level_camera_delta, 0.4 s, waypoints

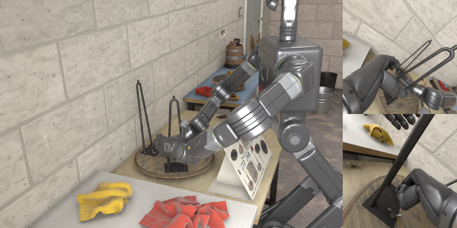R -44 775 1359, -27 95 -17, -92 -31 -26, 0, tips 22 44 80, 18 45 124, 6 44 75, -10 40 66, -22 39 60. L -22 600 1257, 23 23 94, 97 -4 -23, 80, tips 15 1 124, 21 -94 125, 4 -94 126, -13 -95 122, -27 -95 107. Base. Camera 818, -2 37 93, 100 4 0

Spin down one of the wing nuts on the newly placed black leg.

R501495501500500501500t500500500i498510503m500500499r500500500l500500500 L500500500500500500499t500500500i500501500m500500500r500500500l500500500
